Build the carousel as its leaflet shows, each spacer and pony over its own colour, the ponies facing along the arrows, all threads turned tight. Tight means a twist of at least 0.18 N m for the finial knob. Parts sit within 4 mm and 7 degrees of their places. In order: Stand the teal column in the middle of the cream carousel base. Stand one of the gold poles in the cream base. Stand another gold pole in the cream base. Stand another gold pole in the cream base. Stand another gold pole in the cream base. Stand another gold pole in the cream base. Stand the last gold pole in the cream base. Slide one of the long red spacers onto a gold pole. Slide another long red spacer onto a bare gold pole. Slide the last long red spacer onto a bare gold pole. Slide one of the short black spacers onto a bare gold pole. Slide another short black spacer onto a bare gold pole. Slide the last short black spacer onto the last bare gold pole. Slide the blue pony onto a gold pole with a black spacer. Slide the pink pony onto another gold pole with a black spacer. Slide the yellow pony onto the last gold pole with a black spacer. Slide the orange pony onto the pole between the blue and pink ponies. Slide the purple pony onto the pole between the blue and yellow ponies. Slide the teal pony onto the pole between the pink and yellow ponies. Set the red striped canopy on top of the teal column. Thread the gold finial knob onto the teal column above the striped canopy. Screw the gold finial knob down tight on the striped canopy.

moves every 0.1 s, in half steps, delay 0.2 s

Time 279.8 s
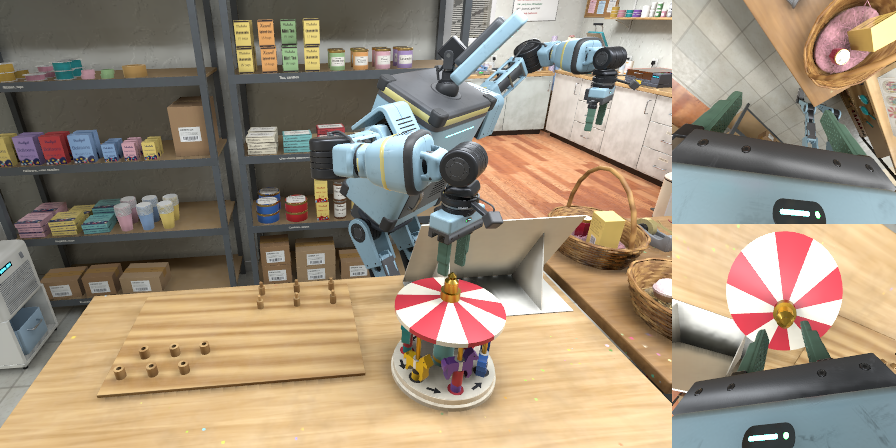C526 R555614435500600500425500434050e494573480 L714593613499600500432499427110e678541681

R478470601
R480480594503498500500
R485492576503498500500
R491498549
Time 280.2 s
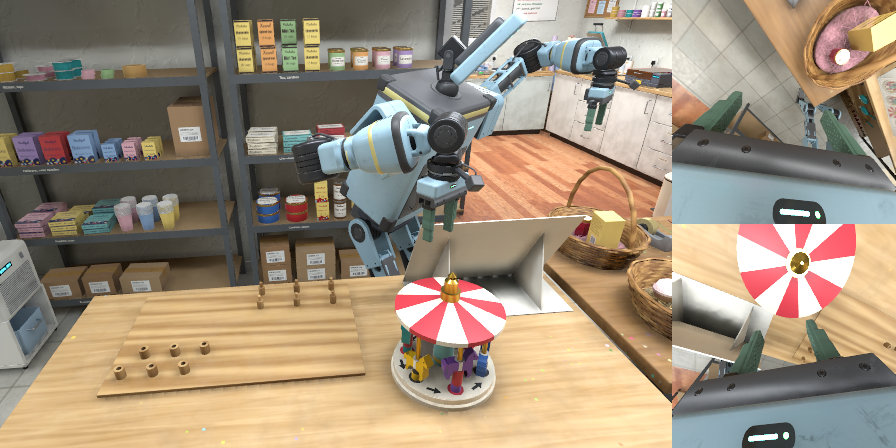C526 R551607456500600500426500433060e485578485 L713593613499600500432499427110e678541681

R496500521
hold
hold
hold
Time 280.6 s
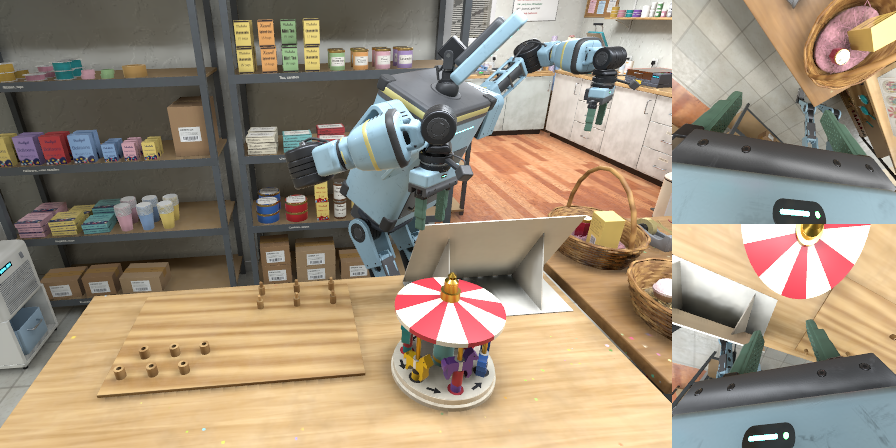C526 R550607462500600501426500433060e482580486 L714593613499600500432499427110e678541681

hold
hold
hold
hold
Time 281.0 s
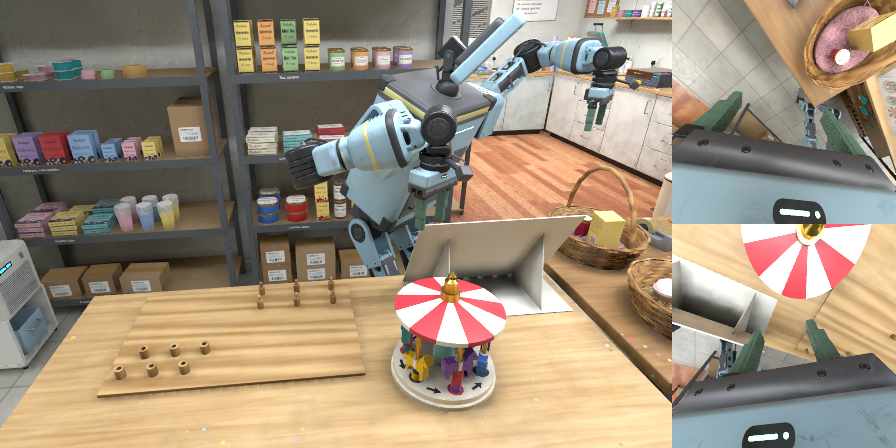C526 R550607462500600501426501433060e482580486 L714593613499600500432499427110e678541681

hold
hold
hold
hold
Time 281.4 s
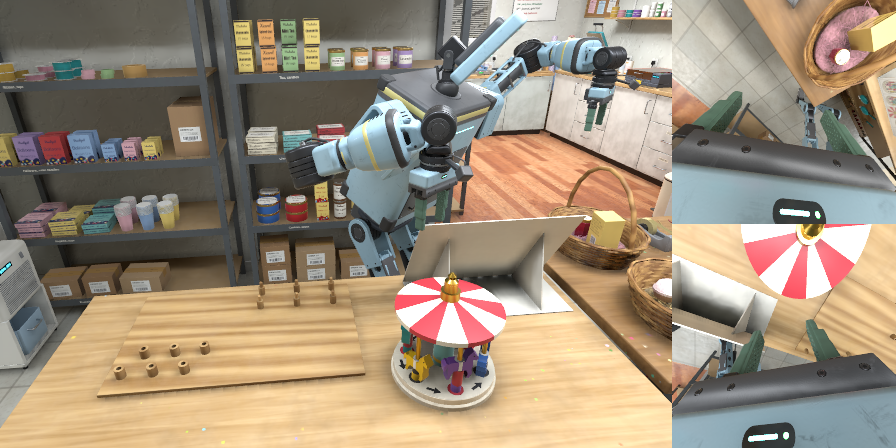C526 R550607462500600501426501433060e482580486 L714593613499600500432499427110e678541681

done
